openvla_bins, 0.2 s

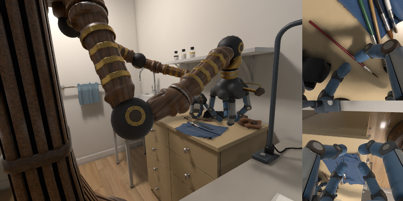R 323 73 638, 18 90 40, -95 6 30, 40, tips 0 -30 179, 30 0 179, 0 30 178, -30 0 179. L 324 120 1072, 7 98 18, -73 18 -66, 17, tips 0 18 163, 145 0 159, 0 -18 163, -145 0 159. Base. Camera 494, -7 -98 -18

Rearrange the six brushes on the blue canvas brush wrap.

128 128 128 128 128 128 52 128 128 128 128 128 128 128 128 128 128 128 128 129 133 129 128 128 128 22 128 128 128 128 128 128 128 128 128 128 128 128 128 128 128
